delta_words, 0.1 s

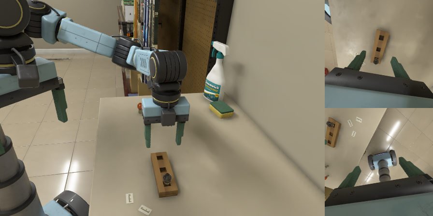R -230 250 336, 0 100 0, -56 0 -83, 110. L 19 375 471, 0 100 -2, 98 0 19, 72. Camera 492, 2 50 87, 100 -4 0

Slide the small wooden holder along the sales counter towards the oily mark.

R right 0 L right 5 down 28 near 14 tipaway 1
